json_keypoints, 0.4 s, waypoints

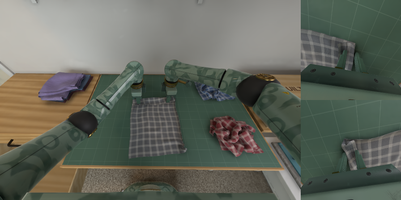R 575 -100 815, 1 1 -100, -100 -5 -1, 25. L 565 69 814, 1 0 -100, 100 4 1, 24. Base. Head 0 52. Camera 159 0 1324, 62 0 -78, 0 -100 0
{"right": {"points": [573.8, -101.2, 934.7, 597.5, -99.3, 815.0, 552.3, -101.5, 814.5]}, "left": {"points": [563.7, 69.2, 934.4, 586.8, 70.2, 814.6, 542.6, 68.2, 814.2]}, "base": [0.0, 0.0, 0.000], "head": [0.002, 0.901]}

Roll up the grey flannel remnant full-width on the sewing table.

{"right": {"points": [567.6, -100.7, 934.3, 588.4, -99.0, 814.5, 548.5, -100.9, 814.2]}, "left": {"points": [556.3, 69.2, 934.2, 577.2, 70.1, 814.4, 537.5, 68.3, 814.0]}, "base": [0.0, 0.1, 0.000], "head": [0.002, 0.902]}
